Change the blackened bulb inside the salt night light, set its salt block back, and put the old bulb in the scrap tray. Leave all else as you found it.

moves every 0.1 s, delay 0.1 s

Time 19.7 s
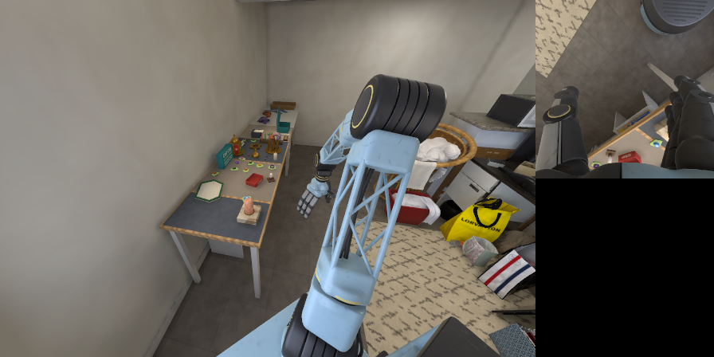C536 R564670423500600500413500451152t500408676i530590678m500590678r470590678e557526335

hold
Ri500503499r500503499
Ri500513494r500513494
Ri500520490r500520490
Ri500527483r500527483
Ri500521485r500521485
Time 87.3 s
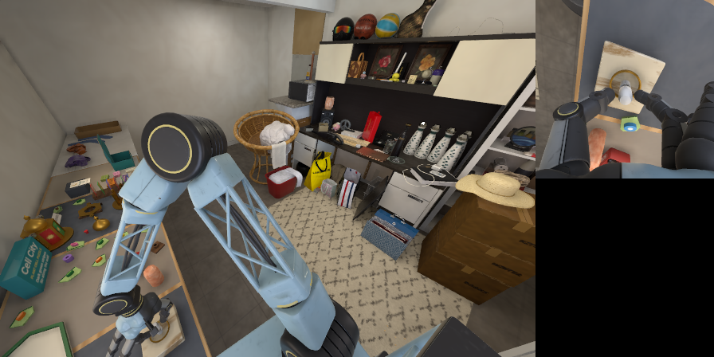C536 R398701303500600500447500415032t500471676i530625656m500527678r470624658e462539327

R500500500499452500500
R500500501499452500500
R500500500500452500500
R500500500500453500500e504516527
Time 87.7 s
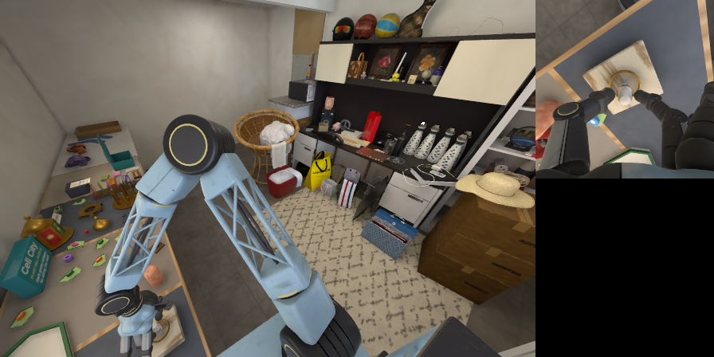C536 R398701304500600500519500402032t500471676i530625656m500527678r470625657e465544339

R500500500500454500500
R500501501499455500500
R500500500499455500500
R500500500500456501500
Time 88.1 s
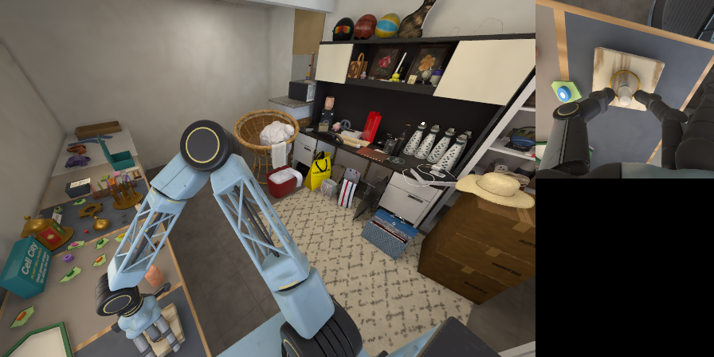C536 R398701304501600500578499437032t500471676i530625656m500527678r470625657e466551350

R501500500500459501500
R501500499500463500500
R500500500500471500500e502514515
R500500500500481500500
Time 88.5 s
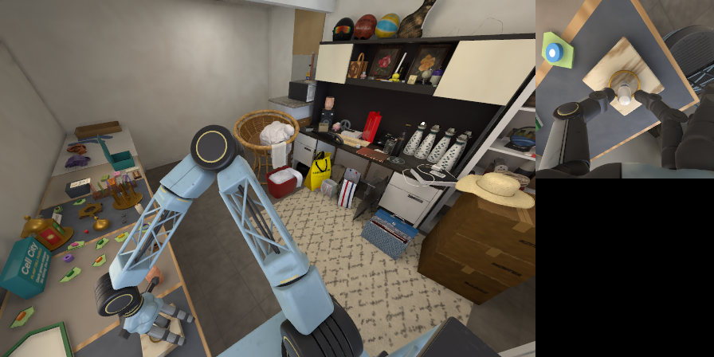C536 R398701304500600500600500492032t500471676i530625656m500527678r470625657e468557358

R500500500500490500500
hold
hold
hold
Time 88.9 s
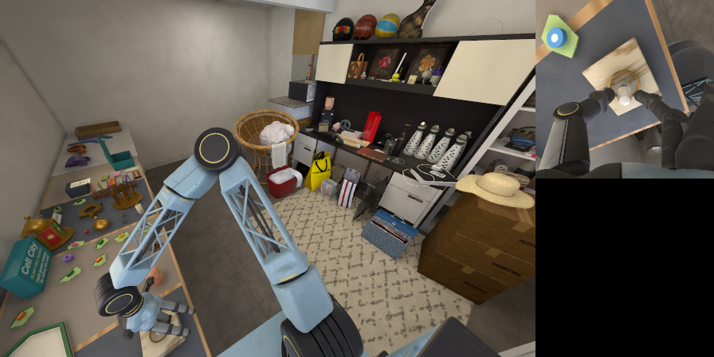C536 R398701304500600500600500506032t500471676i530625656m500527678r470625657e468560361

Rt500501500m500499500
Rt500505500m500496500
Rt500508500m500493500
Rt500510500m500490500
Rt500504500m500496500
Rt500503498i500498502m500495498r500498501
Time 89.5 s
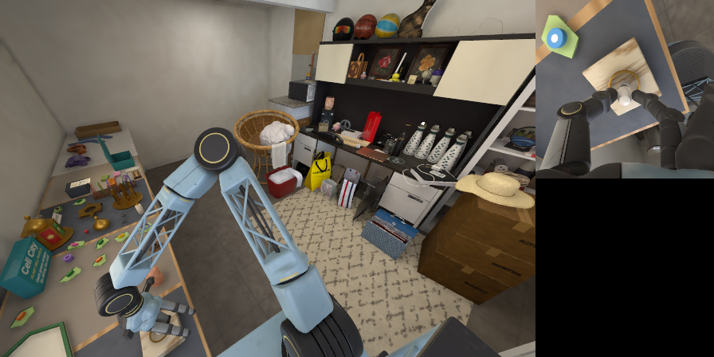C536 R398701304500600500600500505021t500477676i530625656m500521678r470625657e468560361

Rt500508496i500493506m500487494r500495504
Rt500513494i500493506m500480491r500493506
R500500500500501500500i500492506r500492506
R500499500500511500500t500514495i500492506m500480492r500492506
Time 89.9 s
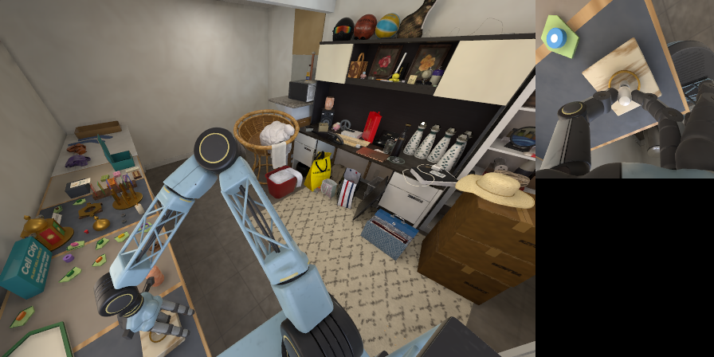C536 R398701304500600500600500505018t500478675i530619662m500519677r470619662e468560361

R500499500500524500500i500492506r500492506
R500499500500535500500i500492505r500492505
R500499500500542500500i500492505r500492505
R501499500500544500500i500492505r500492505
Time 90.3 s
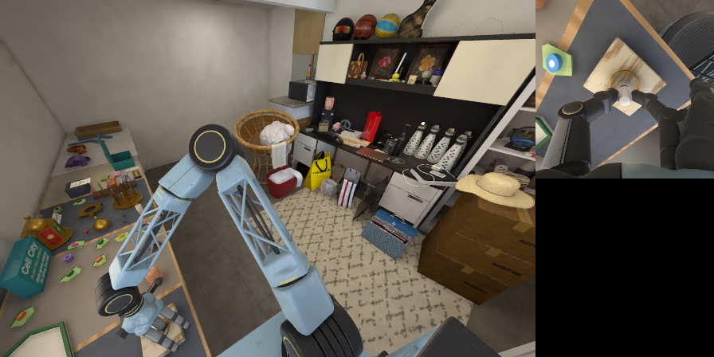C536 R398702304500600500594500465018t500478675i530609669m500520677r470608669e468556356

R500499500500544500500i500492505r500492505e497485480
R500499500501545500500i500492504r500492504
R500499500501546500500
R500500500500546500500r500496502
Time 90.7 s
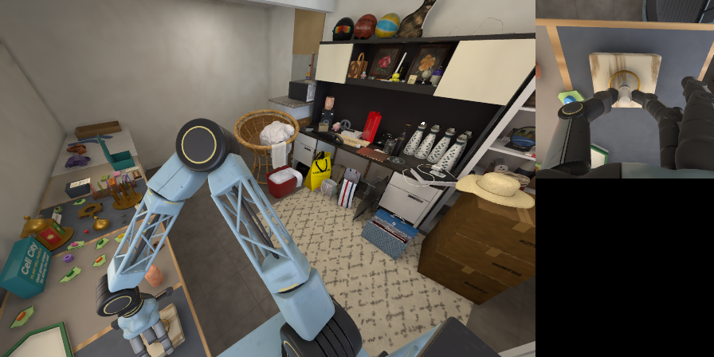C536 R398702303500600500551500414018t500478675i530599675m500520677r470599675e466549347

R500499500500547500500i500496501r500497501
R500499500500548500500e496488477
R500500500501548500500
R500499501500548500500
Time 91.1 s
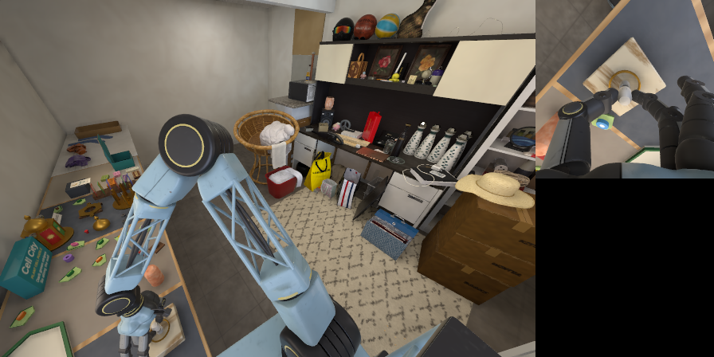C536 R398702304500600500481500402018t500479675i530594676m500520677r470595676e464543337

R500500500500549499500
R500500501500550499500
R500500501501550500500
R500500501501551500500
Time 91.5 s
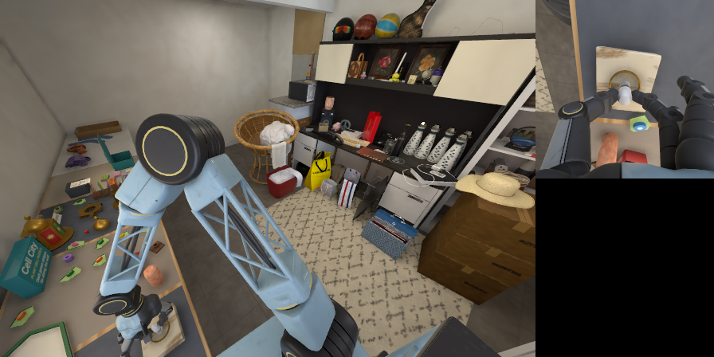C536 R398702303500600499419500441018t500479675i530594676m500520677r470595676e462538325

R500500501500552500500
R500500501500553500500
R500500501501553499500
R501500501501553499500
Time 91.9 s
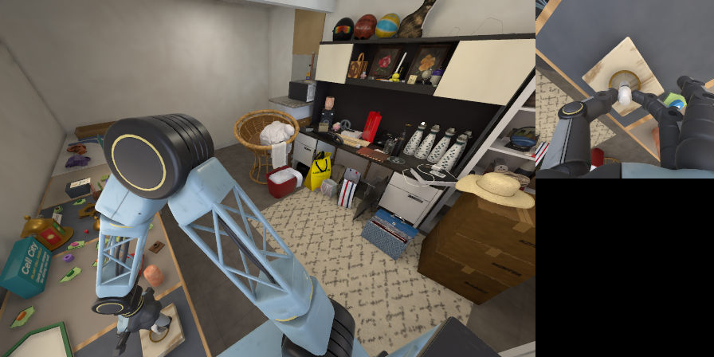C536 R398702303500600500401500517018t500478675i530594676m500520677r470595676e459535314

R501500501500553500500e496496478
R501500501500554500500
R501500501501555499500
R501500501501556499500
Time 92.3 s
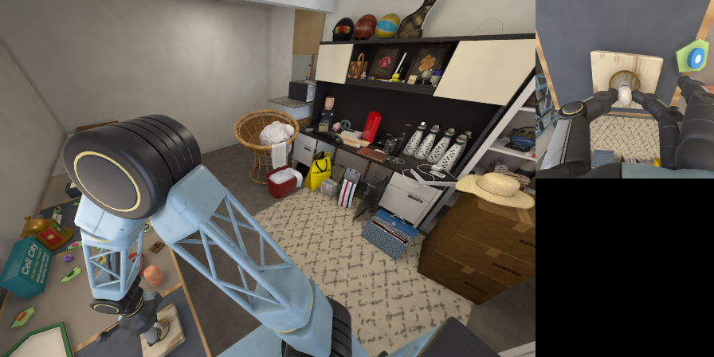C536 R398702303500600499445500584018t500478675i530594676m500519677r470595676e457534303

R501500501500556500500
R501500501500556500500
R501500500501555499500
R501500500501555499500e496501476
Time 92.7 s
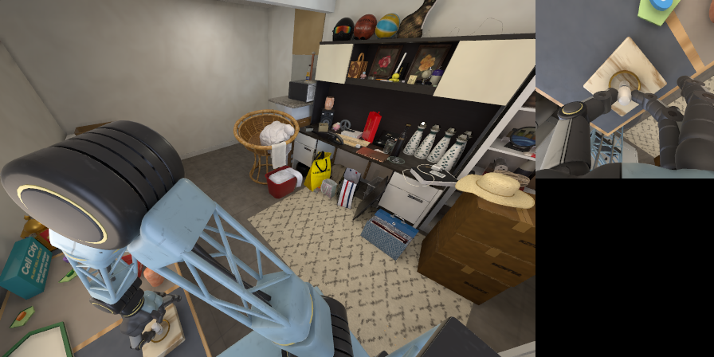C536 R398702303500600499527501596018t500478675i530594676m500519677r470595676e455533292

R501500500501556500500
R501500500500555500500
R501500500500554500500
R501500500501551500500
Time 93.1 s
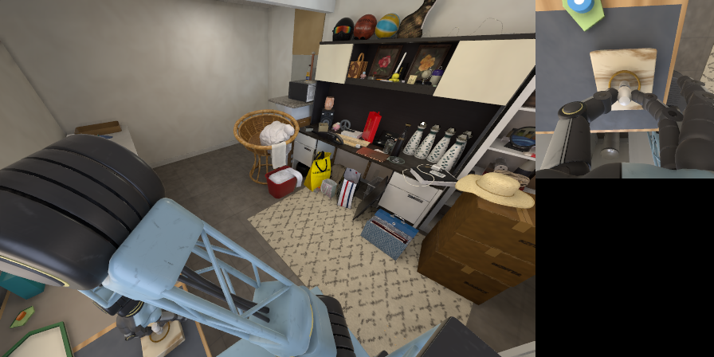C536 R398702304500600499590500544018t500478675i530594676m500519677r470595676e453534282

R501499500501544500500
R500499500500535500500
R500500500500525500500
R500499500500516500500
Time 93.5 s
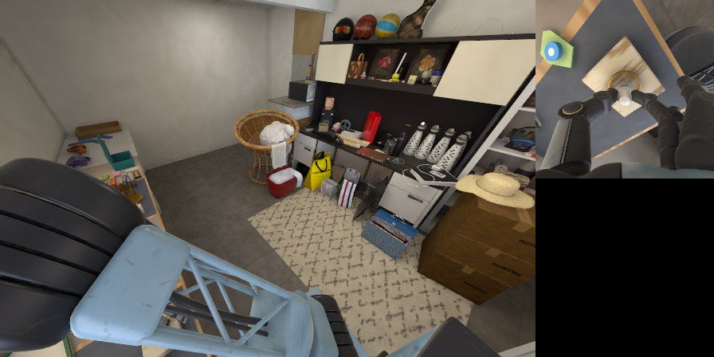C536 R398702303500600500599500484018t500478675i530594676m500519677r470595676e451535272

R500499500
hold
hold
Rt500508497m500488496
R500499500500498500500t500501500m500498500
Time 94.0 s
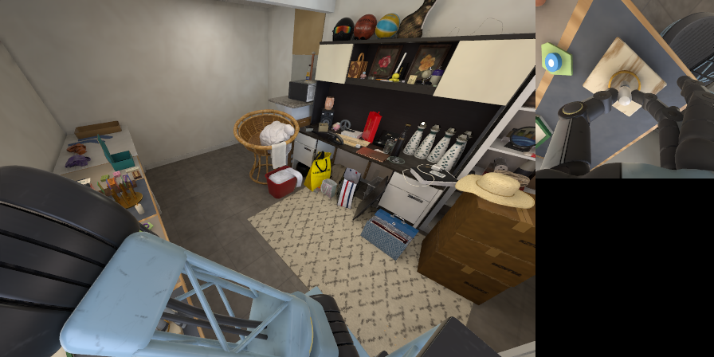C536 R398702303500600500597500474018t500478675i530594676m500519677r470595676e451536270

R500499500500497500500t500499500m500501500
hold
R500500500500498500500t500499499m500500499
R501500500500495500500t500499500m500500499
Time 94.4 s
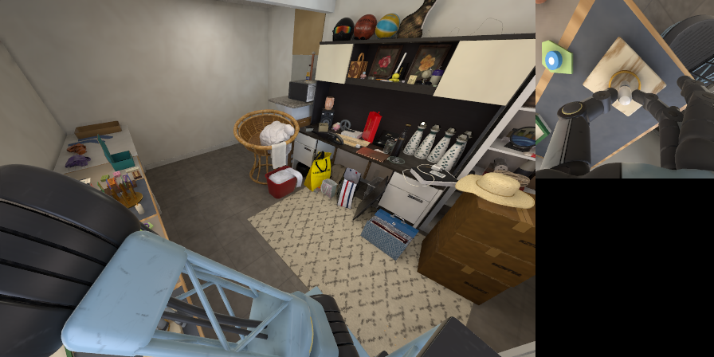C536 R398702303500600500597500477022t500477676i530594676m500522678r470595676e451536270

R501500500500486500500t500496500i500504498m500504500r500504498
R500500500500474500500t500494500i500516492m500505500r500515492
R500500500500461500500i500520489r500520489
R500500500500452500500t500497500i500516490r500519488
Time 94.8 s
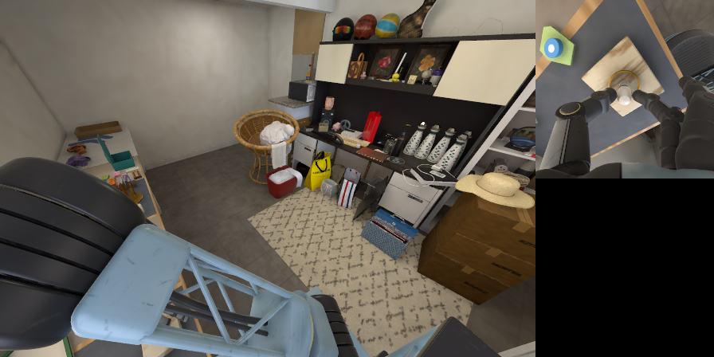C536 R398702303500600500600500499028t500473676i530600673m500525678r470600673e451535273

R501500501500447500500t500499500i500513491r500514490
R501500500500445500500i500510493r500510492
R500499500499444500500i500508494
R500499500499444500500r500503497e506498531
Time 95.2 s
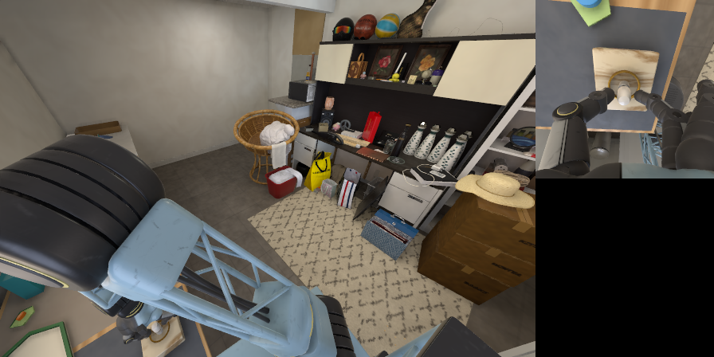C536 R398702303500600501572499570033t500471676i530620661m500527678r470621660e453534282

R500500501499445500500i500502498
R501500500499445500500r500501499
R501500500499445500500
R500500500499445500500i500503497
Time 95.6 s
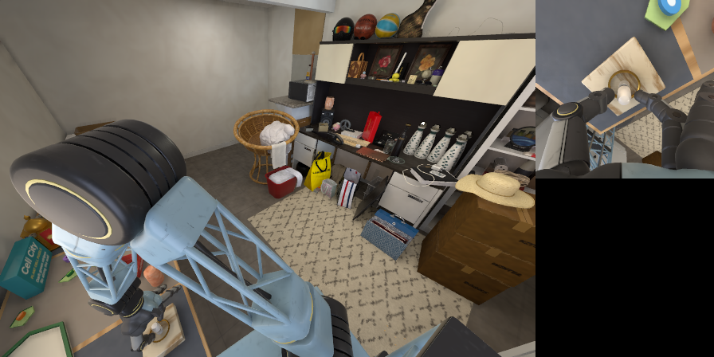C536 R398702303500600500495500600033t500471676i530623659m500527678r470624657e455533295

R500500500499445500500
R500500500500445500500
R501500500500446501500
R500500500499447500500
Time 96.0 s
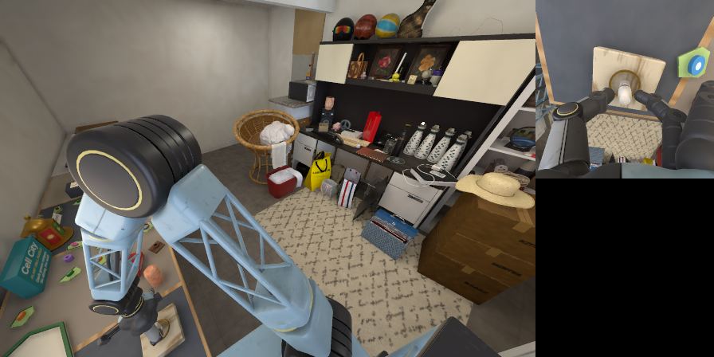C536 R398702303500600501422500562033t500471676i530622659m500527678r470625657e457534305

R500500501499447500500
R500500501499447500500
R501500500499448500500e506508530
R500500500500449500500
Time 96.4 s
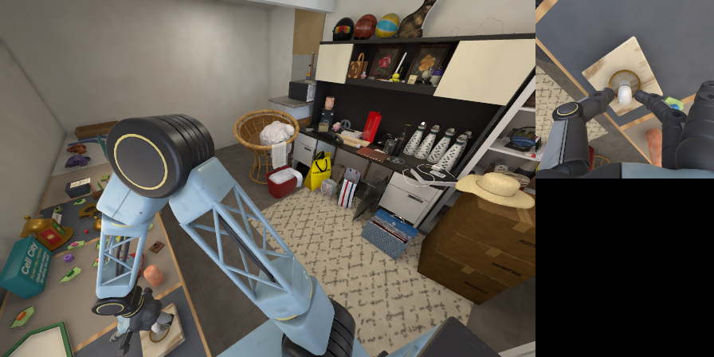C536 R398702304500600500401500486033t500471676i530622659m500527678r470625657e460536316

R500500501500450500500
R500500500499450500500
R500500500499450500500
R501500500500451500500
